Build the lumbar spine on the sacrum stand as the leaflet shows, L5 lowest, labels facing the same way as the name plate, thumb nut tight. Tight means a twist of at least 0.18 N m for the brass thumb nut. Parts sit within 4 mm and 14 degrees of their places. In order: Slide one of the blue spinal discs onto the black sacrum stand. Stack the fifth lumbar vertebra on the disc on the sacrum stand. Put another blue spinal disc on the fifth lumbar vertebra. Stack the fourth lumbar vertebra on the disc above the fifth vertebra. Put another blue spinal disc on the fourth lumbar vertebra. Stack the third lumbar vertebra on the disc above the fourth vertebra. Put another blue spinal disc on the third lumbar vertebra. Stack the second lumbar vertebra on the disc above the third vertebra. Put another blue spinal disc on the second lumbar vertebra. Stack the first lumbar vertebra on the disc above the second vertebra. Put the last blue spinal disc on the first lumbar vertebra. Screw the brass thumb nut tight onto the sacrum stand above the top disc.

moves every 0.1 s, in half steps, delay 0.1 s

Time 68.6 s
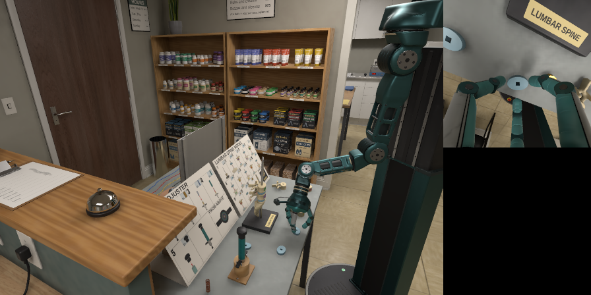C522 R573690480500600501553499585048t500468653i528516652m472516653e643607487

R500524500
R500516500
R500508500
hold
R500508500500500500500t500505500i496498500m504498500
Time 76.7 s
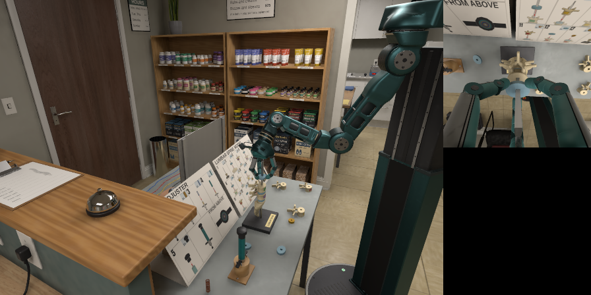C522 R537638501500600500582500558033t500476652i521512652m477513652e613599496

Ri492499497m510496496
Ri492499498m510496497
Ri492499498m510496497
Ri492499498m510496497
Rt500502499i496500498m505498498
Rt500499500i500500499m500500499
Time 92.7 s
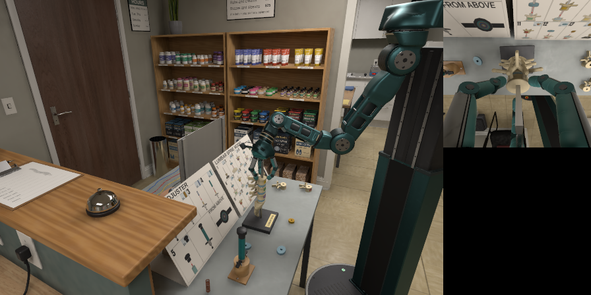C522 R537638500500600500585500553045t500469652i527516652m474515653e614599495

R500414500
R500398500
R498400501
R498414501
R500450500
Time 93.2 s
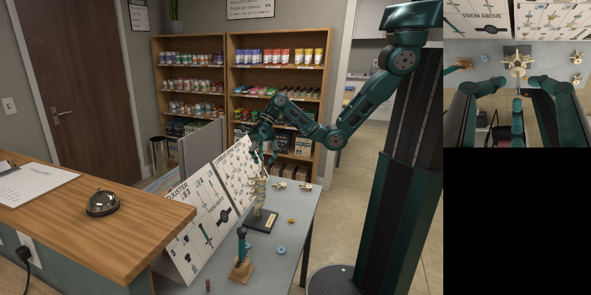C522 R537615500499600500585500553045t500469652i527515652m473515653e605594497

R500480500
hold
hold
R490494491500486500500t500499500i501501500m499501499
R479488478502470499500
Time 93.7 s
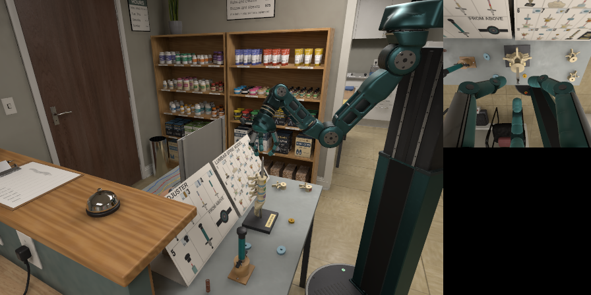C522 R537610500500600500585500553045t500469652i527515652m473515653e603593498

R468488465502452499500t500499500m499501500
R460494455502440499500
R460506453500434500500
R462518452497432499500
R466530457497430497500
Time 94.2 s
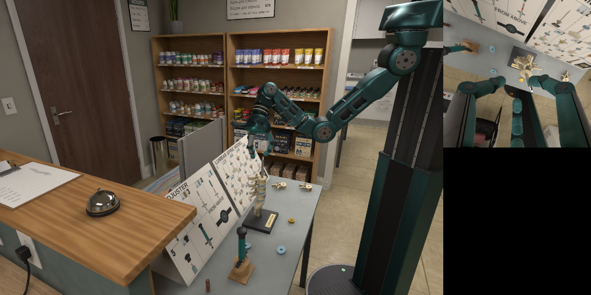C522 R528609490500600502549499587048t500468652i528516652m472516653e592585495

R468540458497432497500
R473550461499432498500
R478556461500432500500
R483558464501432502500
R488558466501432502500
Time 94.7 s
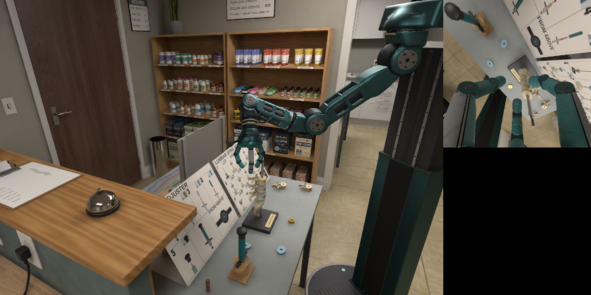C522 R522620481502600501495499600048t500468652i528516652m472516653e584577492

R494556470501432504500
R501554474503430508500
R507550478503432509500
R510548481503432508500
R510542481501432508500
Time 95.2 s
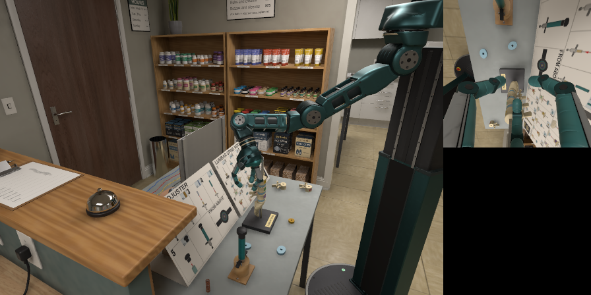C522 R520635473496600503439495579048t500468652i528516652m472516653e577568486

R512540485501430510500
R514538486503432509500
R515534488505432507500
R513528489504432505500
R514524491505432502500
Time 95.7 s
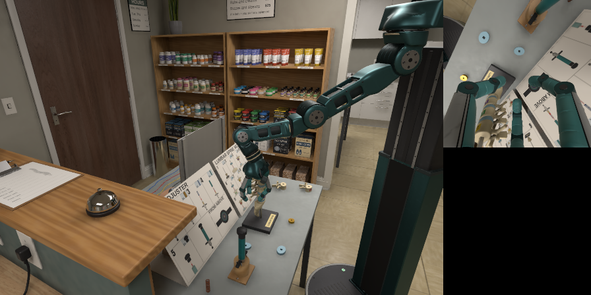C522 R523645469488599501405488529048t500468652i528516652m472516653e577567480

R514520491505432502500
R513516493506432500500
R511512494506432498500
R508508493506432498500
R506508494506432498500
